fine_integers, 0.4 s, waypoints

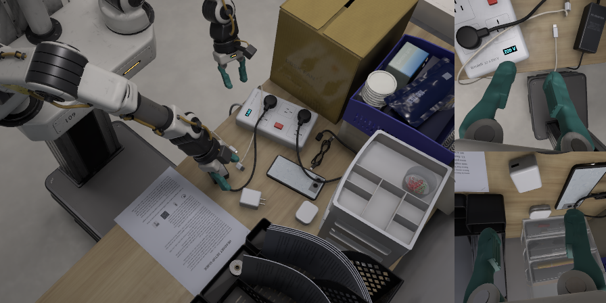R 502 68 142, 49 25 -84, -44 90 1, 64. L 345 272 176, 46 -17 -87, -33 -94 1, 29. Camera 842 -348 1224, -31 37 -88, 75 66 1
50154,6799,14242,-5735,25086,1904,6443,34534,27204,17609,29103,-4933,7583,2858

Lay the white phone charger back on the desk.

49988,6703,14442,-5735,25116,1898,6443,34557,27209,17602,29111,-4933,7584,2858
